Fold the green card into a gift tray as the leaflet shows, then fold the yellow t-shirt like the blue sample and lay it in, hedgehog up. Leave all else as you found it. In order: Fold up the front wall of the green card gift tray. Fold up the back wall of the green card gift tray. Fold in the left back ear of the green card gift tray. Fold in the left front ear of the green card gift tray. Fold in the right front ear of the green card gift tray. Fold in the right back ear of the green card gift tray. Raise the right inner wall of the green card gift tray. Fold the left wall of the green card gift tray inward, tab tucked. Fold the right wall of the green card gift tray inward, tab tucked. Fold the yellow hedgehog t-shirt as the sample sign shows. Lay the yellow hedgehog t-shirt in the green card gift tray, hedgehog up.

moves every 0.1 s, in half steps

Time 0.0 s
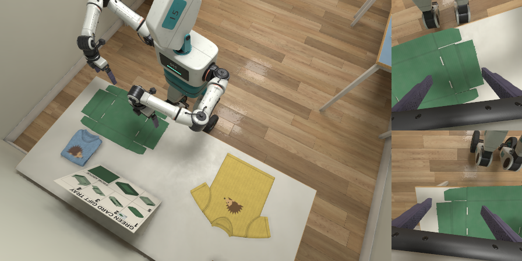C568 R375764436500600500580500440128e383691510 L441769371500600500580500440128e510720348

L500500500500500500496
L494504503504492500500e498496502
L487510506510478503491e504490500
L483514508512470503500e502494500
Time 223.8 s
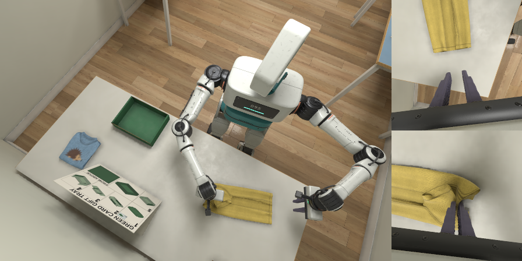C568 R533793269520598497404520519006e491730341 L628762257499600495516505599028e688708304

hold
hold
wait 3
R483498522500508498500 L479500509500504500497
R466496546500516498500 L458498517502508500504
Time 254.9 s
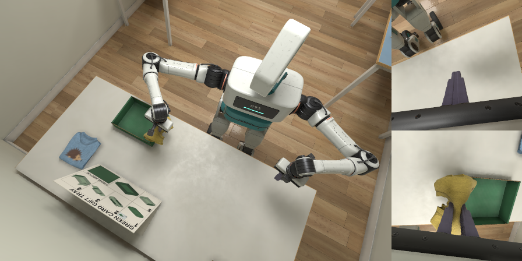C568 R456760354482598511416479550016e452708417 L608757290500600500574500433000e680709299

R439500553500496502500
R439502553502494502500
R439508553
R439512551502496500500
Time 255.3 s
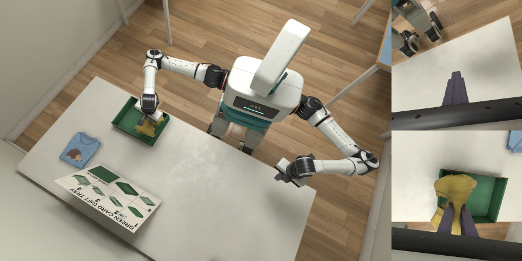C568 R443761366482598510414479547016e454716430 L608757290500600500574500433000e680709299

R439516551500496500500
R443516549500496502500
R466510530
R491502509
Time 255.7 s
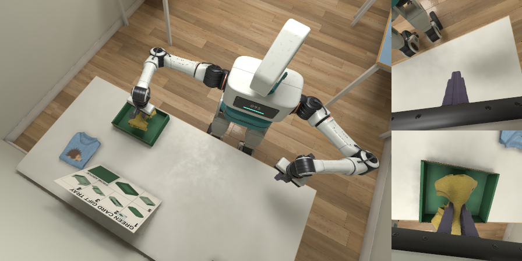C568 R433764374481598509413479545016e457722438 L608757290500600500574500433000e680709299

hold
hold
R500500500
hold
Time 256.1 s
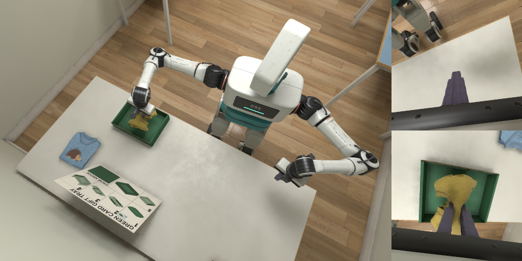C568 R433764374481598510413479545016e457722438 L608757290500600500574500433000e680709299

R500500500
hold
hold
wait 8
R502502500
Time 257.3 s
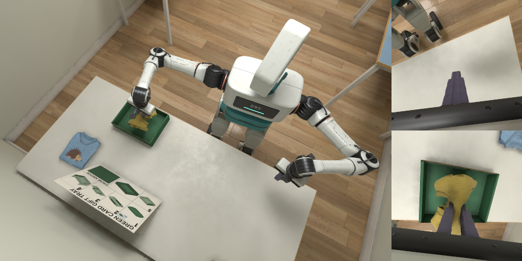C568 R433764374481598510413479545016e457722438 L608757290500600500574500433000e680709299

R509518495
R515536492e502508498
R517544490
R517544490
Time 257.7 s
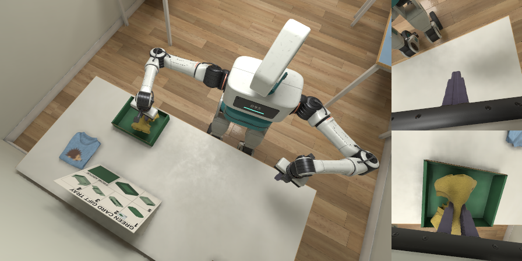C568 R436772372481598510414478545016e457723438 L608757290500600500574500433000e680709299

R519546490
R517544492
R504538499
R489534507
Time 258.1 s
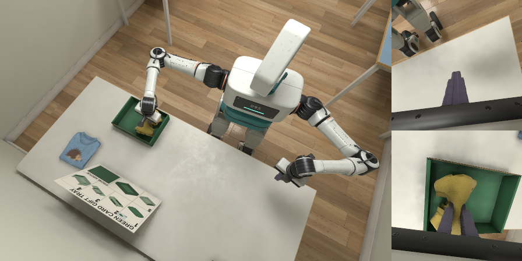C568 R438781372481598510413478545016e458723439 L608757290500600500574500433000e680709299

R481530510
R476526511
R474524513
R474524515
